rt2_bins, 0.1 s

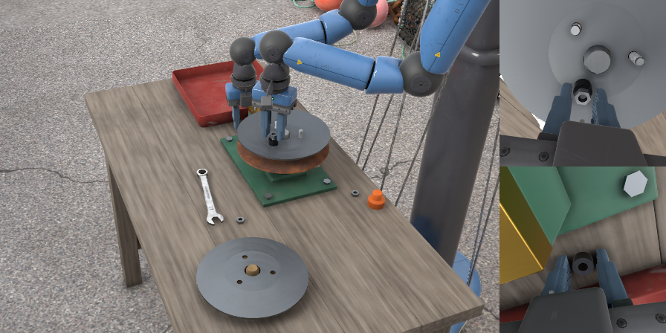R 400 -274 15, -1 0 -100, 98 -18 -1, 33. L 425 -15 146, 0 0 -100, -70 72 0, 27. Base. Camera 971 1186 994, -30 -75 -58, -93 37 1

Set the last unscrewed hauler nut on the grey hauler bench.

0 128 128 128 128 128 128 165 128 129 128 129 128 91 255 128 128 128
